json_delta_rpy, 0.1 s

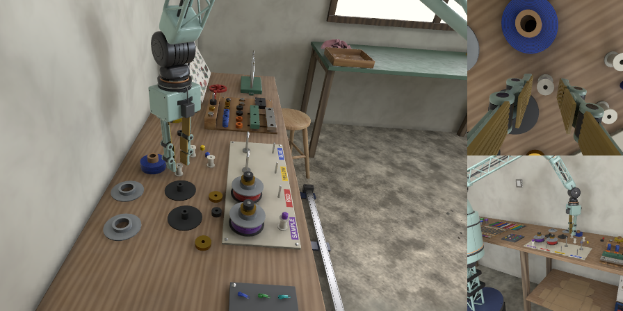R 600 -658 55, 0 0 -100, -64 -77 0, 40. Base. Camera 435 146 610, 0 -84 -55, -100 -4 6

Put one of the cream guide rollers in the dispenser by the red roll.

{"arm": {"position": {"x": 0.1, "y": -0.1, "z": -8.2}}}
